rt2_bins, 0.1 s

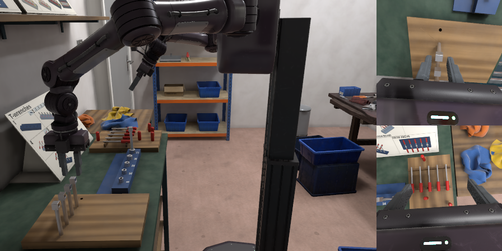R 544 -233 274, 56 10 -82, 18 -98 0, 110. L 535 375 147, 0 1 -100, -99 -17 0, 30. Base. Camera 71 1086 568, 15 -93 -34, -99 -16 -1

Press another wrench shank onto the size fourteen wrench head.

0 128 128 128 128 128 128 0 128 128 123 128 128 128 186 128 128 128
